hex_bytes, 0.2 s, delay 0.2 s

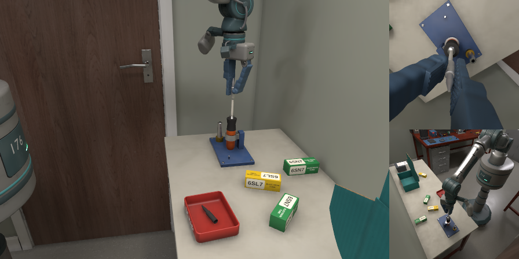R 114 262 850, 0 100 -1, -73 0 68, 11. Camera 478, 0 42 91, 100 1 0

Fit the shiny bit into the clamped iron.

8077FF83E800800800FFF
